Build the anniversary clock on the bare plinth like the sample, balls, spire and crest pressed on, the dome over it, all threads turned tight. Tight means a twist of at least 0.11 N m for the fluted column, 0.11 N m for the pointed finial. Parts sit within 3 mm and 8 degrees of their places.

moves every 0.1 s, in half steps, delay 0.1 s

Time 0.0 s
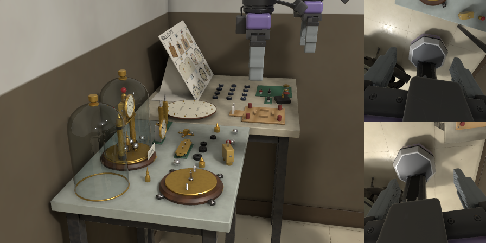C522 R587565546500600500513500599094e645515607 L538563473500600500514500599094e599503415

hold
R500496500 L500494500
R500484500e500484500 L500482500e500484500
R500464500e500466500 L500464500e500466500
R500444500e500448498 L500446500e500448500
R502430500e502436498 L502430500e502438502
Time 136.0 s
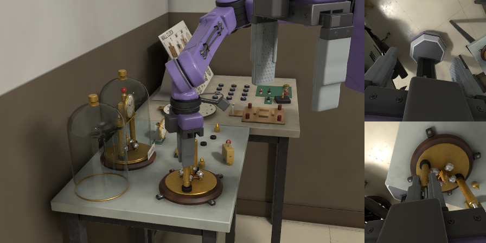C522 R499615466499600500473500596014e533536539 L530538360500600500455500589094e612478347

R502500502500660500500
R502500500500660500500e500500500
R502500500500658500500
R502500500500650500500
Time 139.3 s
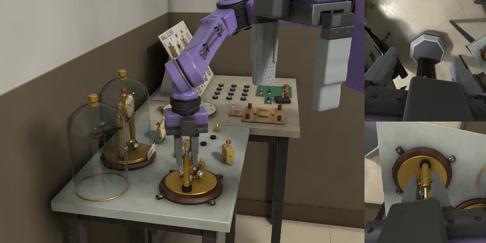C522 R499616466500600500403500476024e534537539 L530538360500600500455500589094e612478347

R502498500500346502500e502504502
R502500500500344500500
R502500500500344500500
R500500500500344500500e502512500
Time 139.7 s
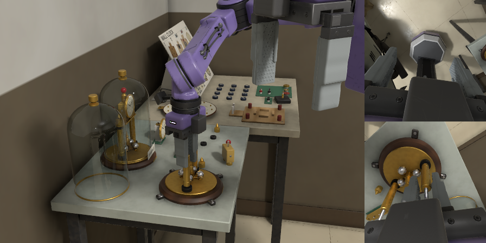C522 R499615466500600500450500413024e534538540 L530538360500600500455500589094e612478347

R500500500500344500500
R500500500500344500500
R500500500500344500500
R500500500500344500500
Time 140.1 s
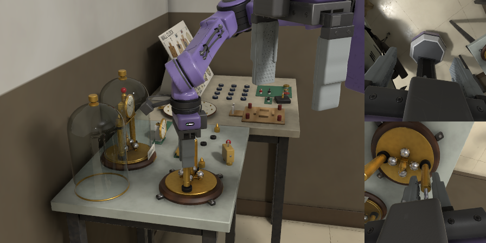C522 R499615466500600500529500404024e534539540 L530538361500600500455500589094e612478347

R500500500500344500500e502506502
R500500500500352500500
R500500500500390500500
R500500500500434500500
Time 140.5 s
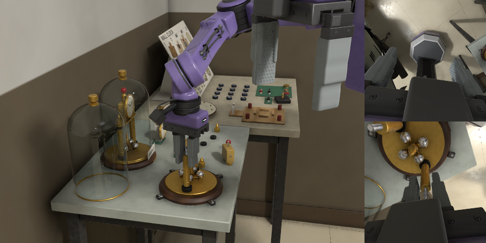C522 R499615466500600500589500455024e534540540 L530538360500600500455500589094e612478347

hold
R500500500500490500476
hold
hold
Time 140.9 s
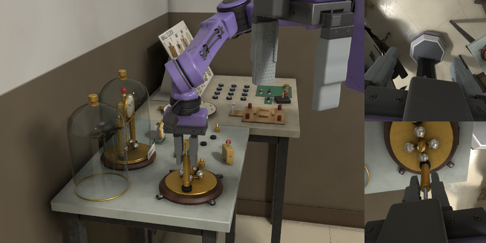C522 R499615466500600500598500482015e534540539 L530538360500600500455500589094e612478347

hold
R502500500500508500500
R502500500500546500500
R502500500500590500500
R500500500500628500500e500496502
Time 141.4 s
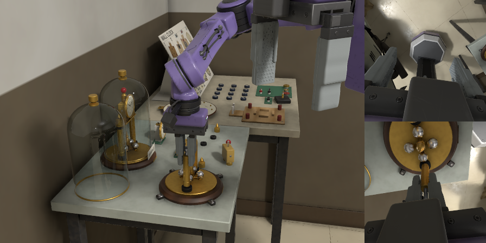C522 R499615466500600500596500473015e534540540 L530538360500600500455500589094e612478347

R500500500500646500500
R500500500500652500500
R500500500500654500500e500498500
R500500500500656500500
